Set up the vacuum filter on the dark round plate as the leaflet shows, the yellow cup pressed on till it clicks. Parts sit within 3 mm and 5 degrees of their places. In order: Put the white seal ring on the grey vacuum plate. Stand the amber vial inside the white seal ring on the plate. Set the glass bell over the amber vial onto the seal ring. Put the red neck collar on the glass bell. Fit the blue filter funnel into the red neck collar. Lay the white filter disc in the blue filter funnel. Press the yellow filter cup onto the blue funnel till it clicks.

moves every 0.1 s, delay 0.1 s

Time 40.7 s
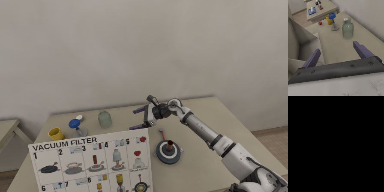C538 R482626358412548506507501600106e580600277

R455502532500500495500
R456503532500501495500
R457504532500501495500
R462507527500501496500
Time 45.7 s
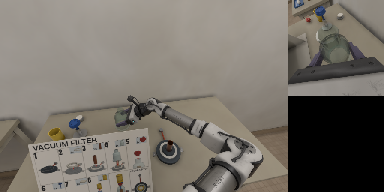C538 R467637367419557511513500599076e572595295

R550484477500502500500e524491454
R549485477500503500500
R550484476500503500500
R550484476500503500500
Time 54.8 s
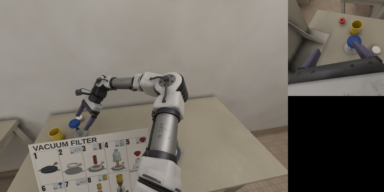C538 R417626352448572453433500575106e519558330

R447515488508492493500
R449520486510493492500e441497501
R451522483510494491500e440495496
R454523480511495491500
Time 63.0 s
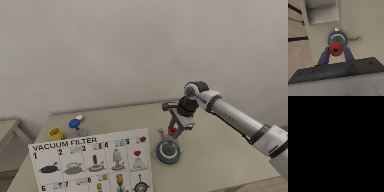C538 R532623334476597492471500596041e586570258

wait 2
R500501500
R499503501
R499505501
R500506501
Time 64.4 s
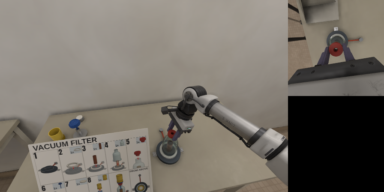C538 R532628335476597493471500596041e586572258

hold
R500500500
hold
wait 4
R500500500500500500526
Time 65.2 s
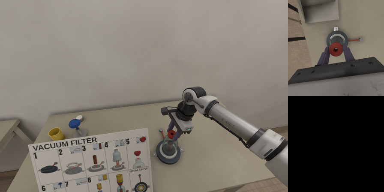C538 R532629335476597493471500596041e586573258

hold
hold
hold
hold
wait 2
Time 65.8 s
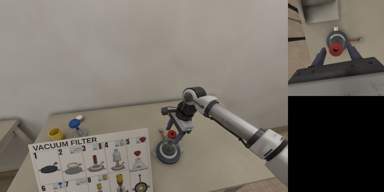C538 R532629335476597493471500596067e586573258

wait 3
R491497497500500500515
R479493495500500501500
R463490498499499504500
R451489504497498508500
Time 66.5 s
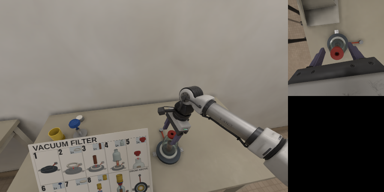C538 R528627334476597493471500596074e586572259

R445493515496497511500
R445497525496497514500
R447500532495498515500
R448501534495499515500
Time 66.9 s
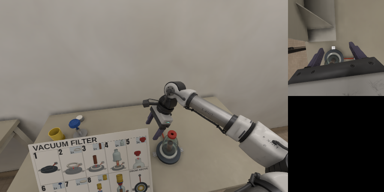C538 R505624340461591486467500594082e583575273

R447501532495500514500
R445500529495501514500
R444499527496502514500
R443499525496502514500
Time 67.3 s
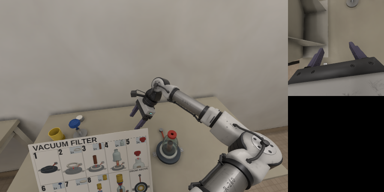C538 R484624353444581480467501594082e574584292

R442499523496502514500
R441499521496502514500
R441500519497502513500
R442501517497501512500e468516527
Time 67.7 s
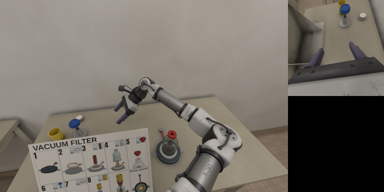C538 R461624362430567477469501595082e563593306

R448502512498501509500e471511523
R456503508499501506500
R469503504499501504500
R480502502
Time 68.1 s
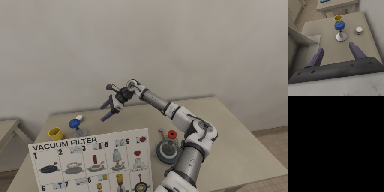C538 R441624366423558475470500595082e551598316

R491501500
R495500499
R499500500
hold
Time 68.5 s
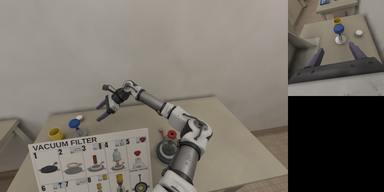C538 R437625366422557475470500595082e548599318

hold
hold
Re503490500
Re505473502
Re505460503
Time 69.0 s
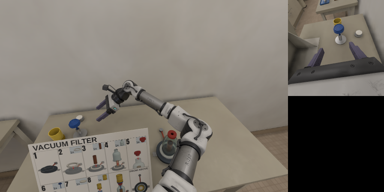C538 R437625366422557475470500596082e548598318

Re503455503
Re499455503
R500500500
Re492457503
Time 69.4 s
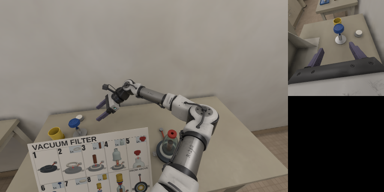C538 R437625366422557476471501596082e549581320

Re489453502
R500499501501500500500e485451502
Re485463501
Re483465501
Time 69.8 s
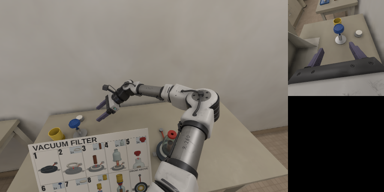C538 R437625366422557476471500596082e545565320

Re482468501
hold
hold
hold
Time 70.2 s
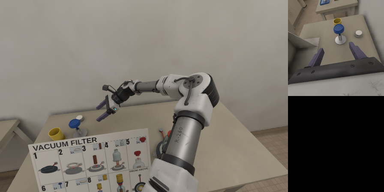C538 R437625366422557476471500596082e539554321

hold
hold
R490500499e492497503
R477501498
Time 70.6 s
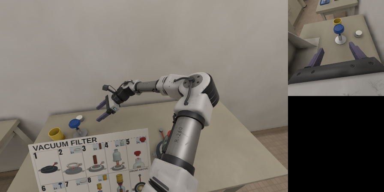C538 R437625366422557476471500596082e539554321

R461503497
R452505497
R451507496e468506515
R457509495e470504512
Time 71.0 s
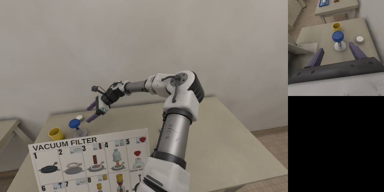C538 R421626365422557476470500595082e530555325

R470509496e478505509
R482508497
R492504499
R497502500
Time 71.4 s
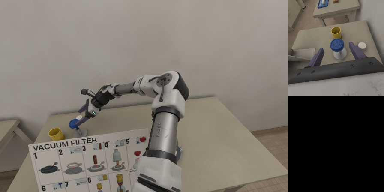C538 R410630364422557476470500596082e521557329

hold
R500500500
hold
R500500500
hold
R497504499
R491511497
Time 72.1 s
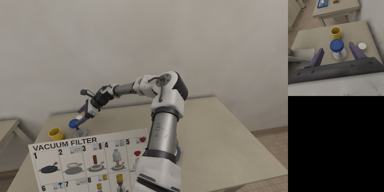C538 R409630364422557476471500596082e521557329

R484519495
R480524494
R481523494
R486517496
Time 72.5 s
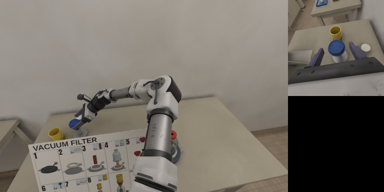C538 R403638362422557476470500596082e517562331

R492510498
R496504499
hold
hold
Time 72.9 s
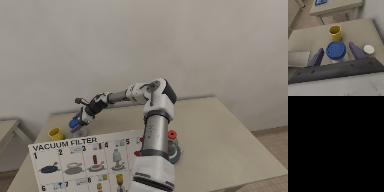C538 R400641361422557476471500596082e514566333

R500500500
hold
hold
R500500500500500500472
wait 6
